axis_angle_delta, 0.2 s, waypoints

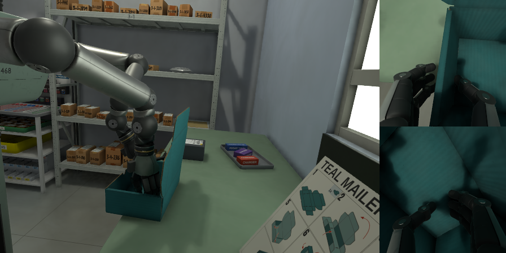R 557 -46 819, 2 0 -100, 80 -60 2, 23, tips 0 -22 143, 23 20 146, 0 19 145, -23 21 145. L 533 123 829, 55 9 -83, 0 -99 -11, 38, tips 0 32 145, 23 -23 146, 0 -24 147, -23 -13 147. Base. Camera 738 -709 1218, -8 97 -23, 99 9 7

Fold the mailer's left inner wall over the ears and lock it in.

right position: -0.1 -0.3 -1.4; rotation: -0.46 -0.12 -0.88 0.5; gripper: 2.6; thumb: 0.0 0.0 0.1; index: 0.0 0.0 0.1; middle: 0.0 0.2 0.1; ring: 0.0 0.0 0.1
left position: 0.3 1.2 -0.1; rotation: -0.83 0.12 -0.55 5.0; gripper: 2.9; thumb: 0.0 0.2 -0.1; index: 0.0 0.0 0.0; middle: 0.0 0.1 0.0; ring: 0.0 0.8 0.0
base: 0.0 0.0 0.0
